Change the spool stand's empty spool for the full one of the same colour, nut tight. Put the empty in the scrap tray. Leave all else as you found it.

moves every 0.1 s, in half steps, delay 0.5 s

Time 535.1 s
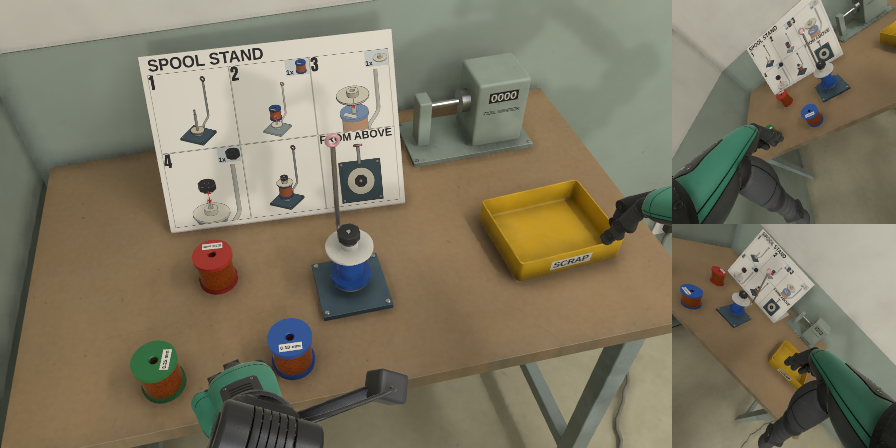C546 R580637361500600500459500591096t515488623i521606624m504606625r487607622l472604602e656641352 L477649321500600500541500409096t515512623i521394624m504394625r487393622l472396602e460665250

hold
B501500500
B505500500
L500500500 B511500500
B516500500
R499502504 B520500500
B524500499
B528500499
B532500500
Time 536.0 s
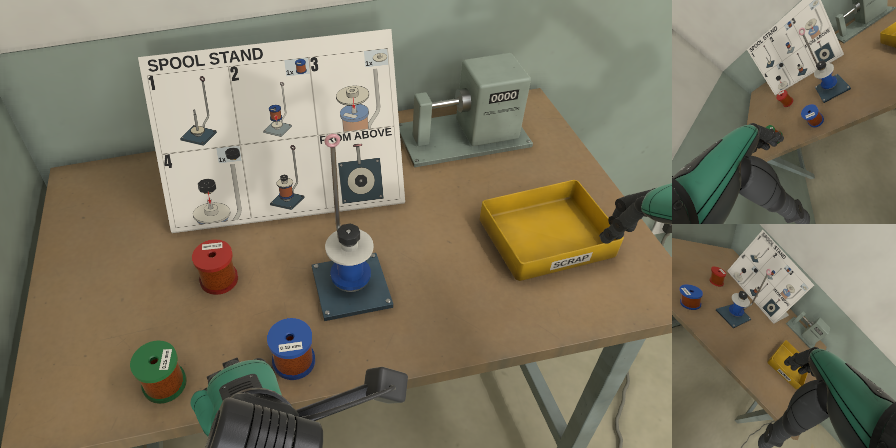C546 R580637362500600500459500591096t515488623i521606624m504606625r487607622l472604602e656641352 L476649321500600500541500409096t515512623i521394624m504394625r487393622l472396602e459665251

B535500500
B536500499
B537500499
B538500500
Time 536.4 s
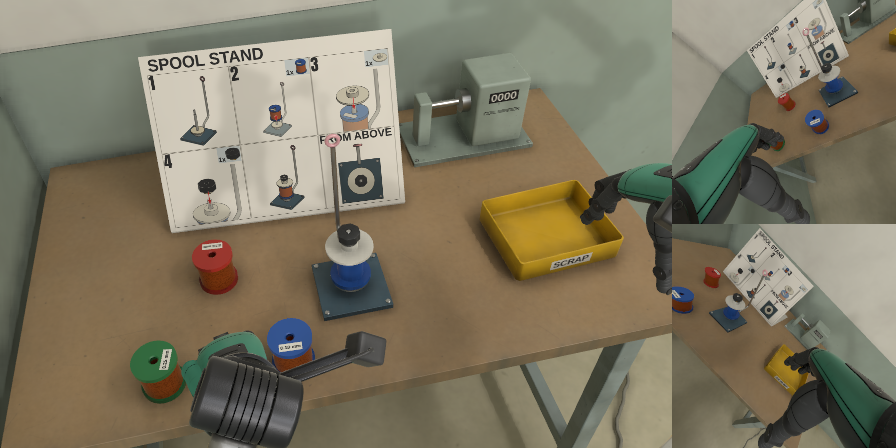C546 R576637371500600500459500591096t515488623i521606624m504606625r487607622l472604602e652641360 L473649330500600500541500409096t515512623i521394624m504394625r487393622l472396602e456665258

B538500500
B537500499
B535500499
B533500500
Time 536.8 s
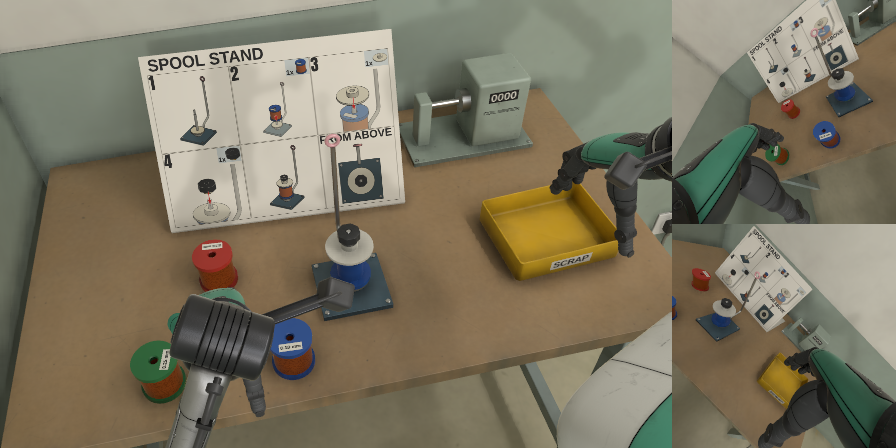C546 R570638385500600499460500591096t515488623i521606624m504606625r487607622l472604602e647641373 L466649345500600500540500409096t515512623i521394624m504394625r487393622l472396602e450665272

B530500500
B526500500
B521500500
B517500500
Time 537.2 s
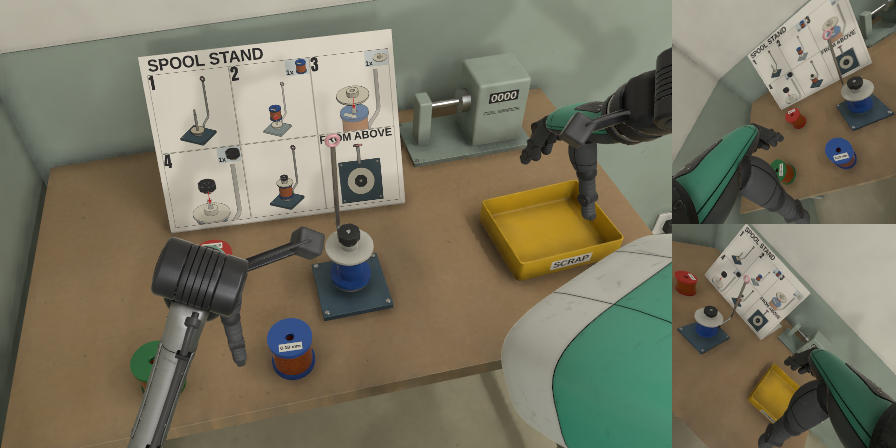C546 R563638400500600499460500592096t515488623i521606624m504606625r487607622l472604602e640641388 L460649360500600500540500408096t515512623i521394624m504394625r487393622l472396602e443665287

B512500499
B507500499
hold
hold
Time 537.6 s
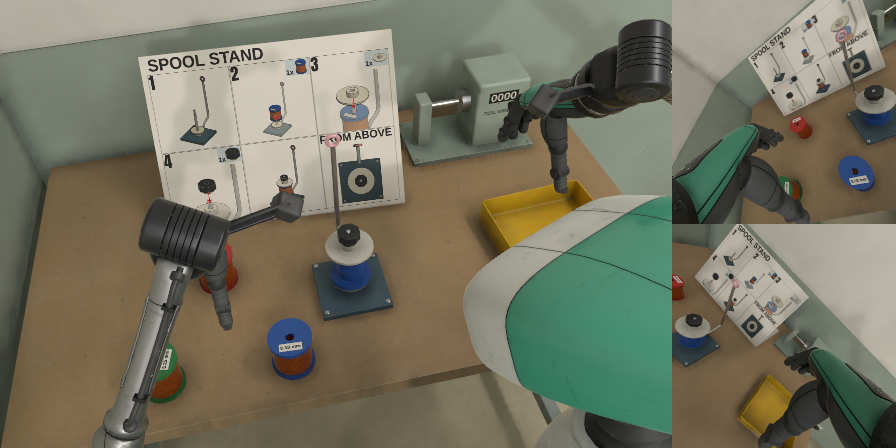C546 R558638411500600499460501591096t515488623i521606624m504606625r487607622l472604602e635641400 L455649371500600500540500409096t515512623i521394624m504394625r487393622l472396602e438665299

hold
hold
hold
hold
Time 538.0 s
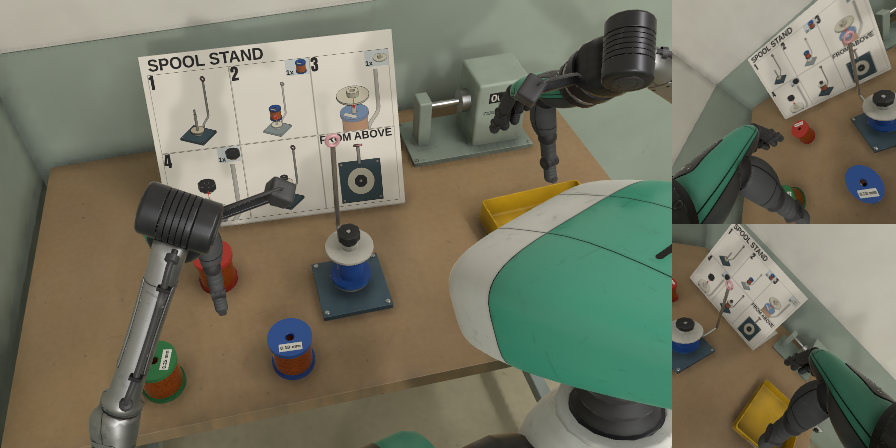C546 R557638415500600499460501592096t515488623i521606624m504606625r487607622l472604602e633641405 L453649375500600500540500408096t515512623i521394624m504394625r487393622l472396602e436665304

Li498500500m500512501r500507501l500501501
Li496500500m500543488r500533498l502518507
Li495500500m501558464r502561474l505549500
Lm502543455r502554453l507562474
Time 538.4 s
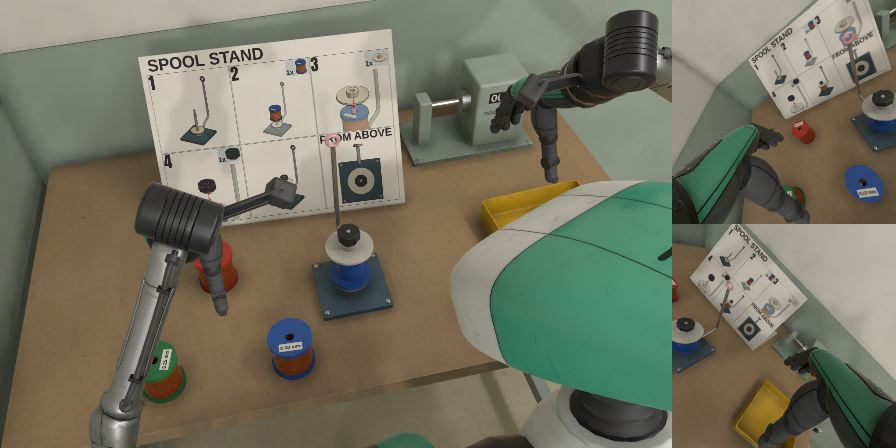C546 R557637415500600500460500592096t515488623i521606624m504606625r487607622l472604602e633641405 L453649375500600500540500408096t515512623i521394624m504394625r487393622l472396602e436665304

Li498500500m502519466r504529453l505542454
Lm501504486l504515462
Lm500502493l501501483
Ll500499494
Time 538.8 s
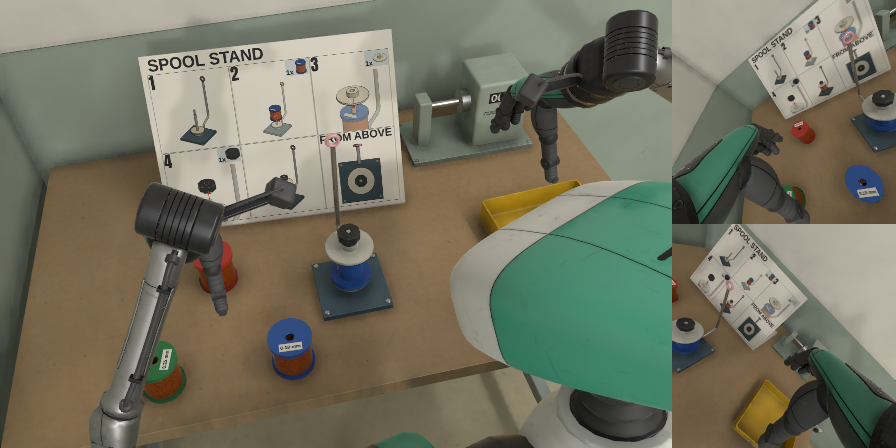C546 R557637415500600500460500592096t515488623i521606624m504606625r487607622l472604602e633641405 L453649375500600500540500408087t515512623i518395624m504425620r487417622l473408608e436665304

L506498503t500495501i500505501m500500497r500499496l500499496
L514498508500504500500t500490502i500510502e500494506
L523498514500506500500t500488501i500512501e499488507
L529500519500508500500t500487500i500513500r500500499e497482506
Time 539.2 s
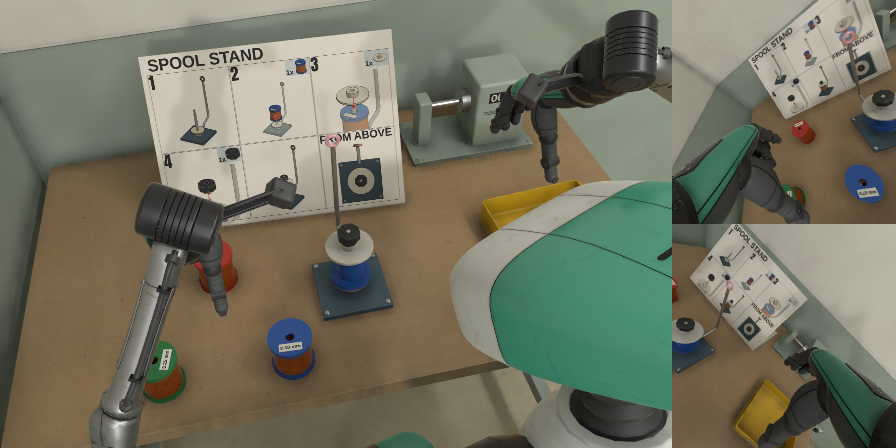C546 R557637415500600500460500592096t515488623i521606624m504606625r487607622l472604602e633641405 L453649375500600500540500408072t515512623i515395624m506456578r490460571l479462565e436665304

L533502523500510500500t500490500i500511500e499482510
L537500528500510500500t500489500i500511500e500480514
L540500530501510499500t500495500i500505500e502480518
L542500532501512499500t500496500i500504500e502480521
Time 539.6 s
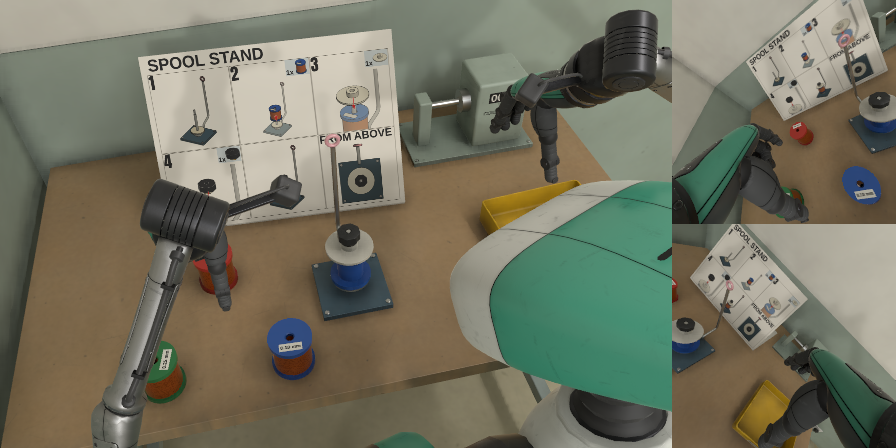C546 R557637415500600500460500592096t515488623i521606624m504606625r487607622l472604602e633641405 L455649376500600500539500408061t515505625i515402625m506456575r490460567l479461560e436664305

L545502534500512500500t500497500e503480525
L546500536500512500500t500501500i500501500e505472524
L547498537501514499500t500490499i500511499m500500498r500500498l500500499e506474525
L546498536501514499500t500499500i499500500m500500499r500500499l501500500e511486535
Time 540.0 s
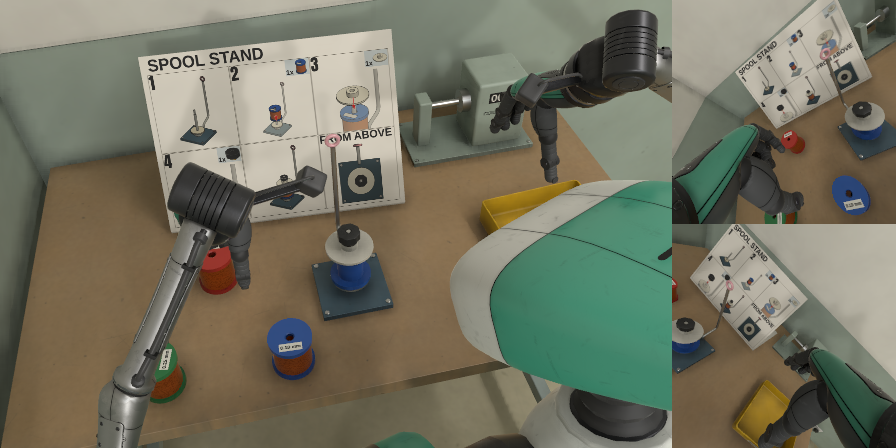C546 R557637415500600500460500592096t515488623i521606624m504606625r487607622l472604602e633641405 L463649382500600500532500405039t515491625i515417626m506456575r490460566l479461560e436660308

L545502537501512499500t500499500
L546502536501512501500i500495500m500500501r500500501
L546506533501514501500
L544512529501514499500
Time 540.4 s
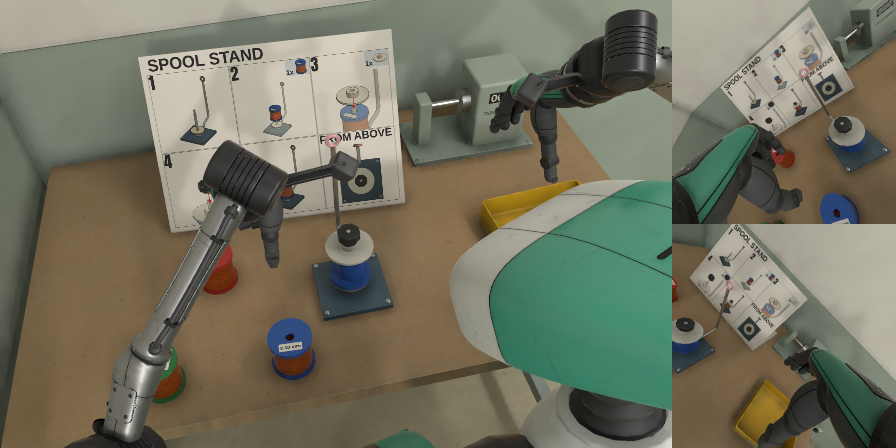C546 R557637415500600500460500592096t515488623i521606624m504606625r487607622l472604602e633641405 L472649389500600499523499403036t515489625i516420625m506456575r490460566l479461560e437655313

L542518526501512499500
L539522523500510500500
L536522520500510500500
L532520519501510499500
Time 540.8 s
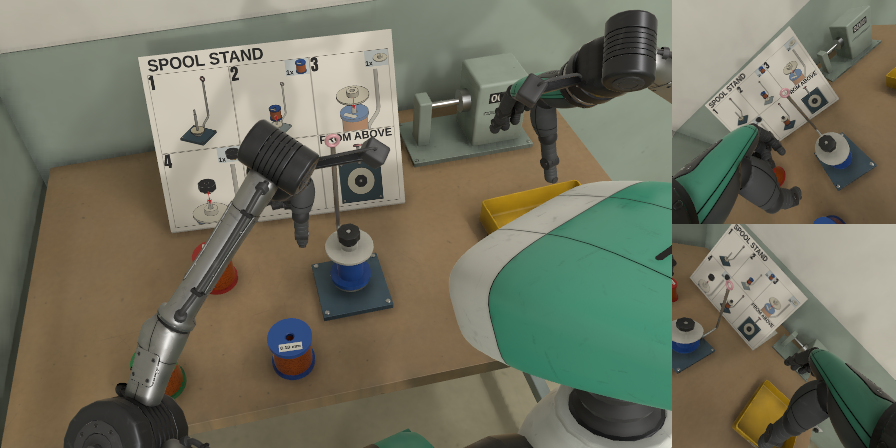C546 R557638415500600500460500592096t515488623i521606624m504606625r487607622l472604602e633641405 L482650397499600500514500401033t515486625i515420625m506456574r490460566l479461560e440653322

L529518516501508499500
L524516515500506500500
L517512511500506500500
L509506505
